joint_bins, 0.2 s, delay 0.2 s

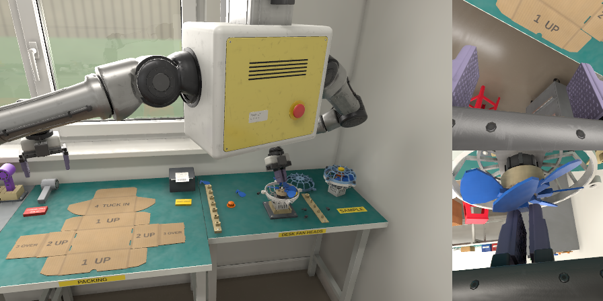R joints 21 60 -64 104 77 -87 47, 240 -344 906, -58 9 -81, -15 -99 0, 8. L joints -8 79 -6 117 74 -83 27, 360 479 1099, 0 0 -100, 0 -100 0, 94. Torso joints 543. Base. Camera -605 426 1540, 79 -46 -41, -49 -87 3

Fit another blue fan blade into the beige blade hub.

128 124 128 116 137 126 118 14 128 128 128 128 128 128 128 255 128 128 128 128
